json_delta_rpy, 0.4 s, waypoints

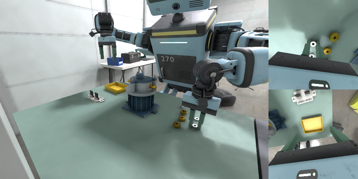R 429 -296 222, 0 0 -100, 0 -100 0, 110. L 469 258 13, 0 -1 -100, 1 -100 1, 19. Base. Camera 915 335 311, -71 -61 -36, -65 76 -1

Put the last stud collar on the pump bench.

{"right": {"position": {"x": 0.1, "y": 0.0, "z": 0.0}}, "left": {"position": {"x": -0.1, "y": 0.1, "z": -1.1}, "rotation": {"roll": 0.0, "pitch": 0.0, "yaw": 0.1}, "grip": 0.31}, "base": {"forward": 0.0, "left": -0.1, "turn_left": 0.0}}
